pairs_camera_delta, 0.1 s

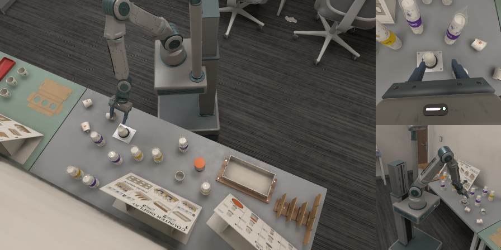R -377 -34 1479, -30 77 57, -90 -42 9, 67. Base. Camera 1443, -4 -41 -91

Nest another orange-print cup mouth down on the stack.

position x=-18 y=-8 z=+6 rotation rx=+6.0 ry=-3.6 rz=-14.9 | base forward=+0 left=+0 turn_left=+0.0
